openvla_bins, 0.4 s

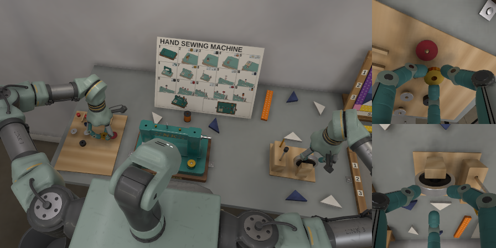R 439 104 1031, 1 44 90, -78 -56 28, 43, tips 0 -30 147, 25 15 147, -26 15 147. L -322 42 1178, -4 69 73, 74 50 -44, 24, tips 0 20 146, 17 -10 146, -18 -11 146. Base. Camera 1047, 1 -56 -83

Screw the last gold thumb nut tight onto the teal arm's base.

128 128 128 128 128 128 78 128 128 128 128 128 128 128 128 128 195 99 117 129 125 126 15 128 127 128 127 128 128 129 130 127 128 128 128
